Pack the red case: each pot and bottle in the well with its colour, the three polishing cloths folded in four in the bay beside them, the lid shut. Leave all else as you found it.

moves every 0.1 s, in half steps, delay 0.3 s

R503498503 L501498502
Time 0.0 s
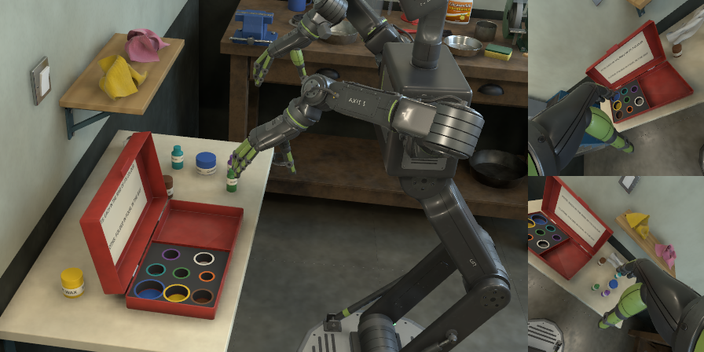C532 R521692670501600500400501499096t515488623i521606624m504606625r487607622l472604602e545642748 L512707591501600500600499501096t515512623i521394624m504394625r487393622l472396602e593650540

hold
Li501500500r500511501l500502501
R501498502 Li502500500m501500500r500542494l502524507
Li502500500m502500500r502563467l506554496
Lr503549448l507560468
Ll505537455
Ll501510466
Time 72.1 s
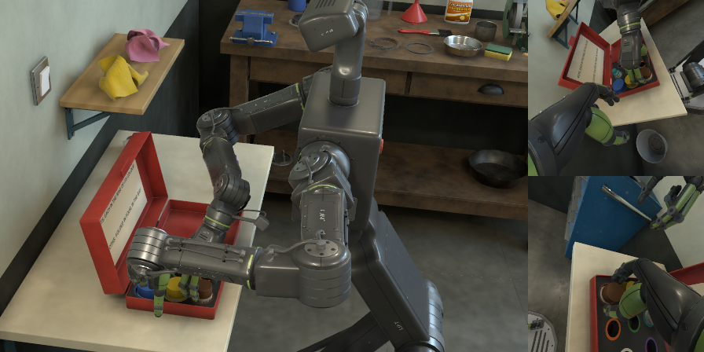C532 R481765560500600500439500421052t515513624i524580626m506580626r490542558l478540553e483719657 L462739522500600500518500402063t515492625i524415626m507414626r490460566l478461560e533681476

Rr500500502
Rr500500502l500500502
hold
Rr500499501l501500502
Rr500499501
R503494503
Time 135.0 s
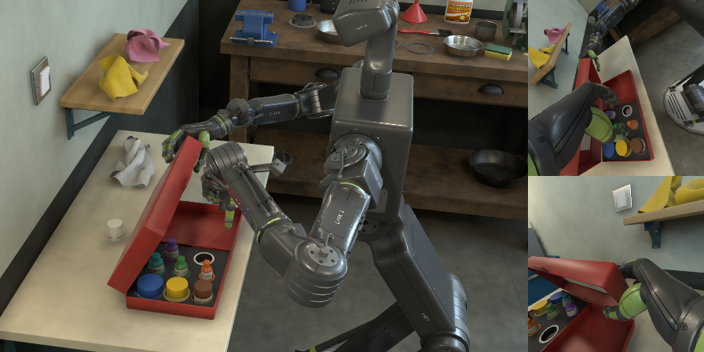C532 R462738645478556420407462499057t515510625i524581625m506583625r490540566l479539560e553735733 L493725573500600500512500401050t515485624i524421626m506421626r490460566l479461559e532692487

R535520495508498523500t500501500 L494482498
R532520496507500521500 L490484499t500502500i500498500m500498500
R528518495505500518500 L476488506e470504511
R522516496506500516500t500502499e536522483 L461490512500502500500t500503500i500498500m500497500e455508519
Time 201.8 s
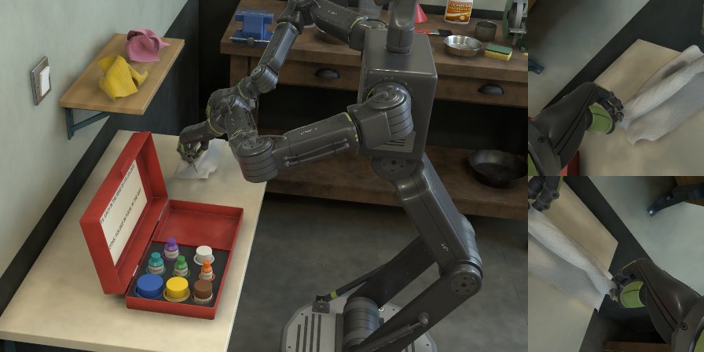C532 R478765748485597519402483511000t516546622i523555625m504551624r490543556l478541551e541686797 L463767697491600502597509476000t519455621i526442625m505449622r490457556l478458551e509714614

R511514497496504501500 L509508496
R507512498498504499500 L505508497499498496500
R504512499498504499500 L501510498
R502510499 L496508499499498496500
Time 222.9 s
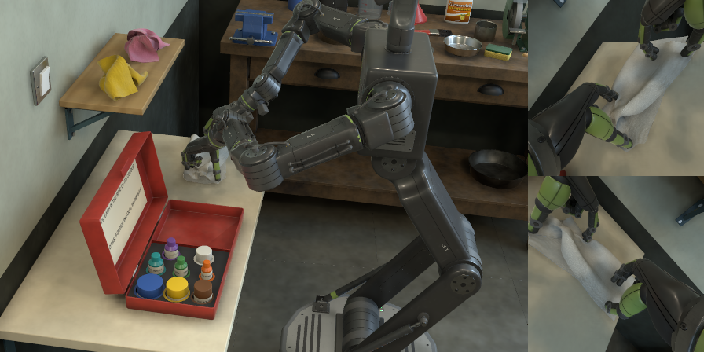C532 R481775737486599498402486486040t514520624i524574626m507574626r490540566l479539560e546694801 L471776698500600500582500443086t515505625i524406626m506402626r490459564l478461559e511717609

Rt501499500
R502500501e505508503
R501500504e507512504
R500500506500500500500t501499500e511512507
R502500509
R501500513
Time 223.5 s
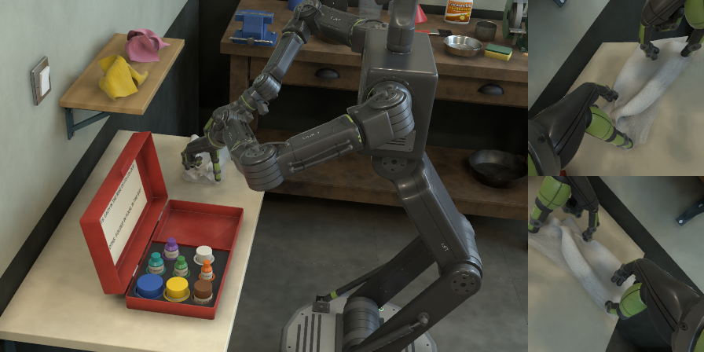C532 R481775737486599498402486486040t515520624i524574626m507574626r490540566l479539560e546695801 L471776697500600500582500443086t515505625i524406626m506402626r490459564l478461559e511717609

R499500512
R499500512
R501500513t499498501
R501500513t498498501
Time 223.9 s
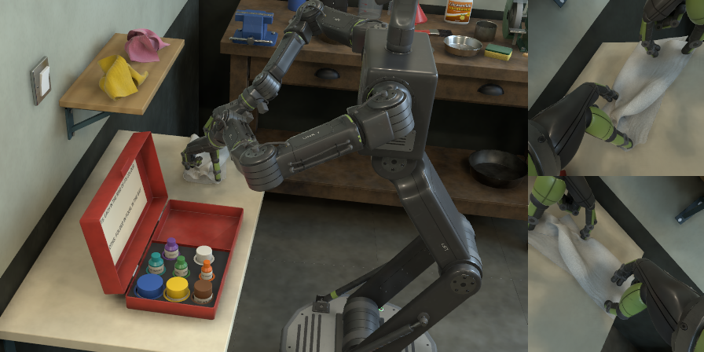C532 R481775740486599498402486486039t516520624i524574626m507574626r490540566l479539560e548696802 L471776697500600500582500443086t515505625i524406626m506402625r490459564l478461559e511717609

R501500513
R501500513
R499500510t498498500
R500500508t498498500
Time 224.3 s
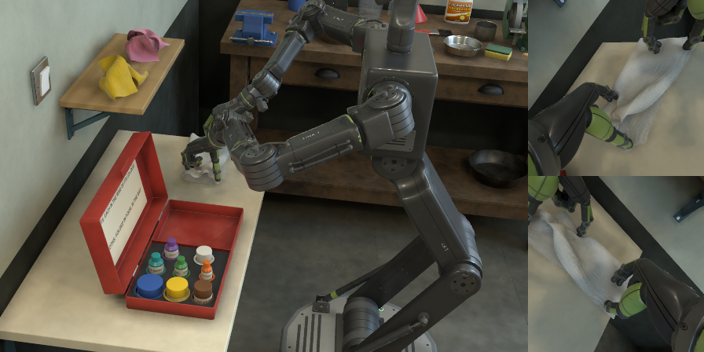C532 R481775742486599498402486486039t516520625i524574626m507574626r490540566l479539560e550696803 L471776697500600500582500443086t515505625i524406626m506402625r490459564l478461559e511717609

R500500506
R501500504t498498500
R501500502
hold
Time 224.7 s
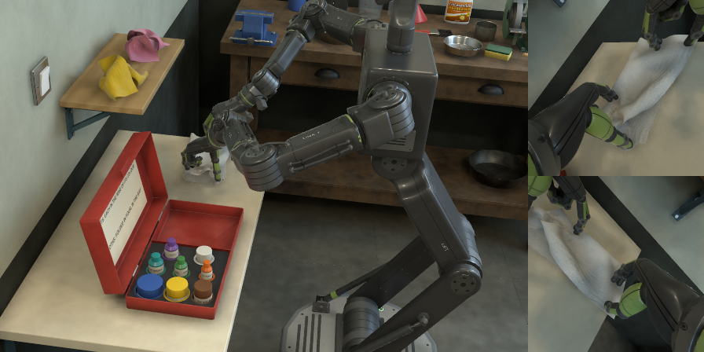C532 R480775744486599498402486486040t516519625i524574626m507574626r490540566l479539560e551695804 L471776697500600500582500443086t515505625i524406626m506402625r490459564l478461559e511717609

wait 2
R502496501 L503498497
R502492501t498499500 L503492497t500500499i500498500r500500502l500500501
R502484499t498500499 L501484498i500495500m500499500
R503474497t500501500 L502474499t500499499i500497500m500501500
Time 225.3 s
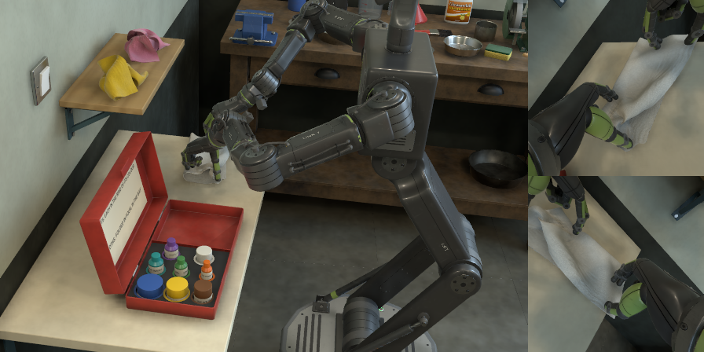C532 R480775744486599498402486486041t515519625i524574626m507574626r490540566l479539560e551695805 L471776697500600500582500443086t515505625i524406626m506402625r490459564l478461559e511717609

R501466496t502501500 L503466497t500495501i500504500m500504500r500500499l501500499
R501464496500502500500 L504462493t500487503i499510501m500508500r500500497l501500497
R502466494500506500500 L508460486t500498500i500502500m500502500r500501500l501500500
R500470492501510498500 L511458474500502500500t500495500i500499500m500502500r500500501e499472473
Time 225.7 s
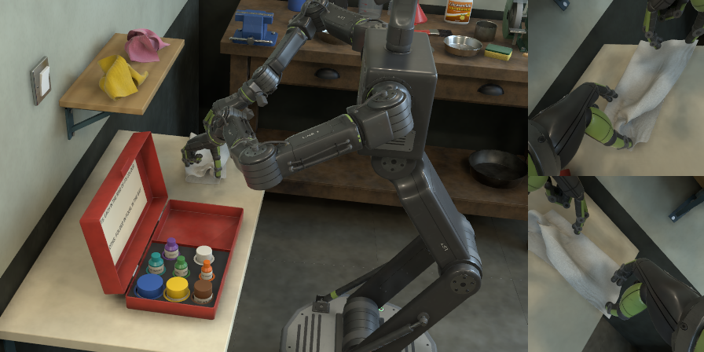C532 R480772745486599498402486486041t513518624i524574626m507574626r490540566l479539560e552694805 L471774697500600500582500443088t515504624i524402626m506402626r490459566l478461560e511716608

R502476486501516498500 L517454459t500505498i500499499l500500502
R501478480501520498500 L522452448500504500500t500501499i500501499m500503500
R502480478499524498500e466492478 L526452443500504500500t500500499i500502499
R502482478499526498500 L525452438500504500500t500497500i500504500m500505500
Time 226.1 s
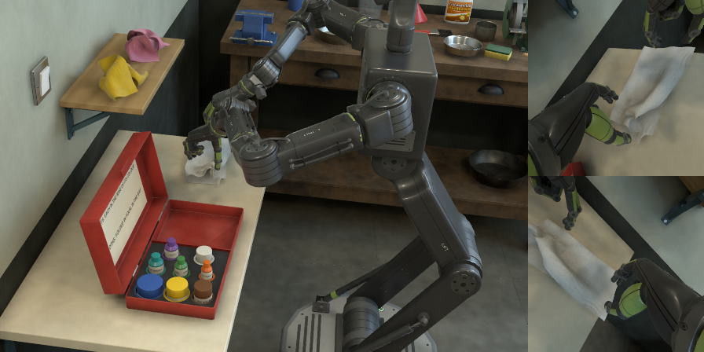C532 R480765744487599499401487491041t515519624i524574626m507574626r490540566l479539560e552691805 L473764694499600501582501443075t515497625i523407626m506407626r490460565l479461559e510711605

R501484480501526496500 L525450438500504500500t500496500i500504500
R501486480501526496500 L527454437499504498500t500493500i500504500l500500499
R499482479499528498500 L527450439499504498500t501482499i500509500m500508499r500500498l500500498
R501484480499528498500 L527452439500506500500t500496500i500505500m500504500r500500501l500500501
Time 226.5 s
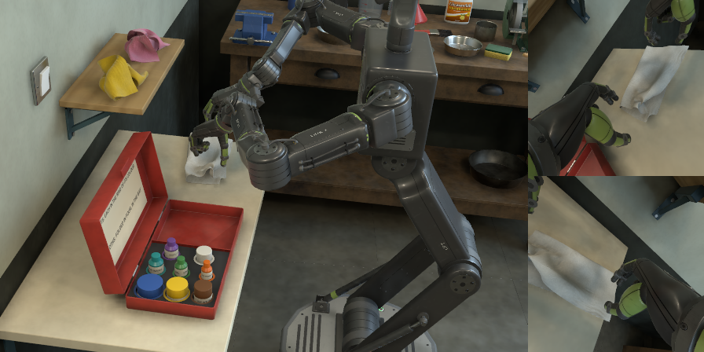C532 R480761740489599500401489509041t515519624i524574626m507574626r490540566l479539560e546689801 L478754681499600501580501440071t515497625i523411625m506412626r490459566l479461560e514705592

R500486477501526498500 L527454437t500497500i500503500m500503500r500500501l500500501
R500488477501526496500 L528458435500504500500t499503500
R499490473499528498500 L529466431500504500500
R498494470499530498500 L529472431500504500500
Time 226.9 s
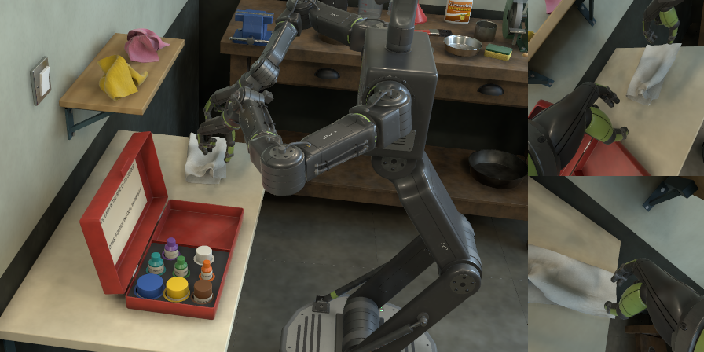C532 R480758736491600502405491529041t515519624i524574626m507574626r490540566l479539560e539689796 L483744668499600501578501437053t515486624i523418625m506418625r490460566l479461559e521699579

R495498465499530498500 L530476429502504501500t500495500i500503500m500503500r500500499l500500499
R493500463498530499500 L530478427501504502500t500498500r499500500l501500500
R493502463498532499500 L531482425501504502500t501491499i500504500m500504499r500500499l501500499
R493504463498532499500 L531482425501504502500t500499500m500503500r500500501l500500501
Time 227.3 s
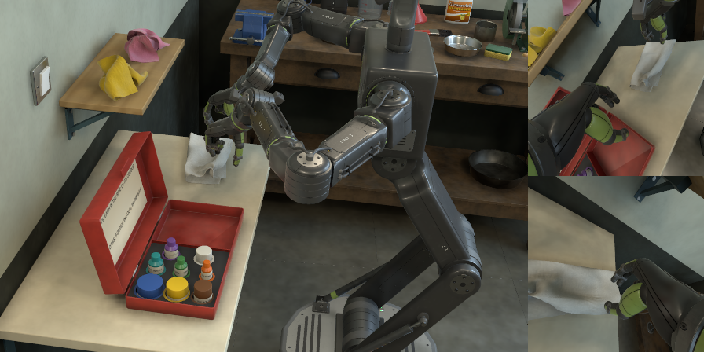C532 R480757730494600503413493549041t515519624i524574626m507574626r490540566l479539560e531689787 L489737653499600501576502435054t515487624i523418625m506418625r490460566l478461560e534695567

R494504461498532499500 L531482425t500494500i500503500m500503500r500500499l500500499
R494506461498532499500 L530482427501502502500t500501500r500500501l500500501
R493506463498530499500e475506439 L528482429503504503500t500495500i500503500m500502500r500500499l500500499
R493504463498530499500e477500438 L530480427t500501500i501500500m501500500r500500501l500500501
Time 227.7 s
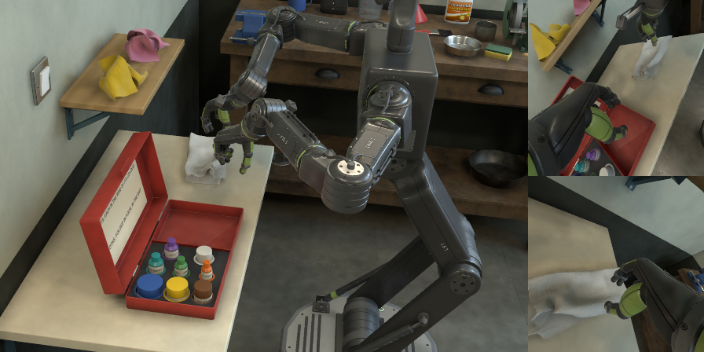C532 R478758722495600503425495566041t515519624i524574626m507574626r490540566l479539560e524692775 L494734639497600503575504434044t515481624i523422625m506422625r490460566l479461559e552692556

R493502463498532499500e481504439 L530480427501504502500t500496500i500502500m500502500r500500499l500500499
R493502463498532499500e484510438 L530480429t500502500i500501500m500501500r500500501l501500500e581492493
R495506464498530499500e486504436 L525484438502502501500e566500499
R493506463498530499500e489496435 L519486451502502501500l500500501
